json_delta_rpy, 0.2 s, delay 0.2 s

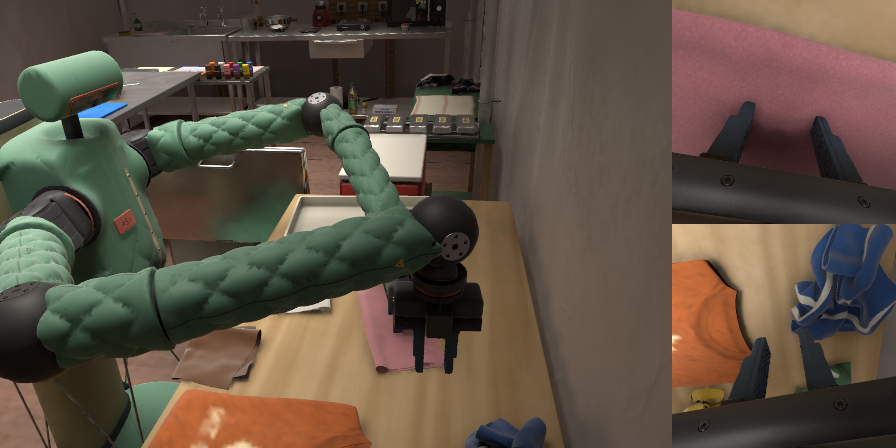R 858 -568 221, -1 0 -100, 100 0 -1, 29. L 807 -194 14, 0 -1 -100, -17 99 -1, 55. Base. Camera 799 -1165 746, -10 88 -46, 99 9 -4

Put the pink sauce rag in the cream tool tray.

{"left": {"position": {"x": -0.2, "y": 0.1, "z": -0.9}}}
